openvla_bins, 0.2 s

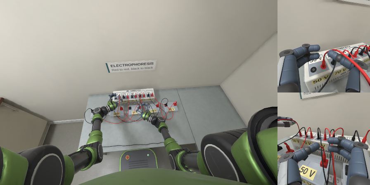R 15 108 953, -43 -76 50, 90 -39 18, 18, tips 0 -18 129, 12 17 130, -12 17 130. L -197 22 965, 27 -75 61, 96 27 -9, 17, tips 0 18 130, 12 -17 131, -12 -17 131. Base. Camera 1832, 0 -55 -84

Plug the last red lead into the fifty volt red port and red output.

129 124 119 128 128 128 36 128 128 128 128 128 128 128 128 128 128 128 128 128 128 128 35 128 129 127 128 128 128 128 128 128 128 128 128
